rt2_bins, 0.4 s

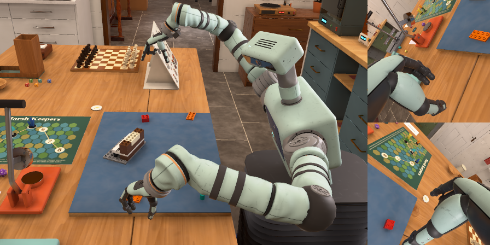R 588 -264 313, 0 -1 -100, 99 -17 0, 61, tips 13 -10 103, 13 89 104, 5 37 62. L 588 415 170, 0 0 -100, -90 43 -1, 39, tips 12 -14 104, 20 -64 105, 6 -65 105. Base. Camera 516 1037 775, -3 -87 -50, -100 2 3

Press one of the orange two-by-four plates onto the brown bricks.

0 131 127 126 128 129 128 65 128 128 128 128 128 128 128 128 128 130 127 127 128 129 128 132 128 128 128 128 128 128 128 128 128 110 142 127
